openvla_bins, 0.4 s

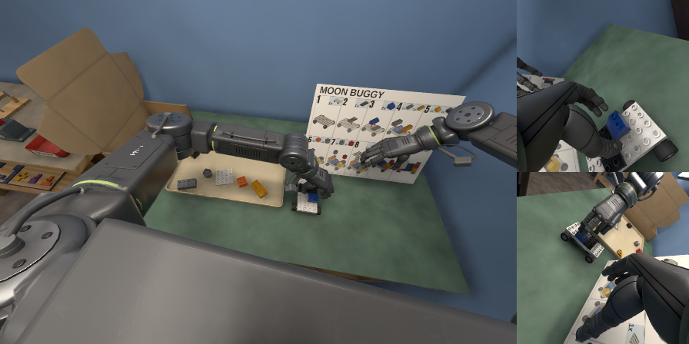R 374 -19 533, 1 52 86, -99 -10 7, 80, tips 13 -7 104, 18 85 106, 3 85 106, -11 86 102, -23 83 88. L 177 68 550, 0 51 86, -98 -17 10, 44, tips 13 -11 104, 19 -67 105, 5 -67 105, -8 -33 54, -18 -33 49. Camera 577, 0 -52 -86

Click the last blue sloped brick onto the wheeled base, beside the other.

128 128 128 128 128 128 253 128 128 128 128 128 128 128 128 128 128 128 128 128 128 128 85 79 153 133 117 142 138 128 128 128 128 128 128 128 128 128 128 128 129 128 128 128
